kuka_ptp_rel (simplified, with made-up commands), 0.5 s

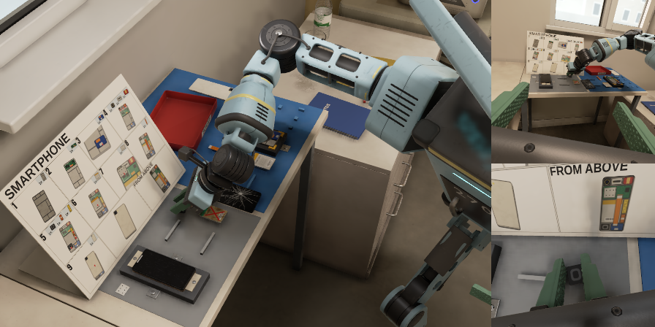R joints -30 105 42 111 -136 68 101, 524 -545 35, 42 -50 -76, -77 -64 0, 21. L joints 54 29 -2 135 -81 68 -29, 412 107 252, 17 -98 -7, -98 -16 -9, 110. Torso joints 316. Base. Camera 986 257 1081, -45 -54 -71, -76 65 -1

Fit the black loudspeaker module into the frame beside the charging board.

R: PTP_REL {A1 8.00, A2 -27.29, A3 5.40, A4 14.14, A5 -1.12, A6 -1.51, A7 -35.20}
R: GRIP(19.1)
L: PTP_REL {A1 -0.07, A2 -0.01, A3 0.04, A4 -0.10, A5 0.07, A6 0.02, A7 -0.13}
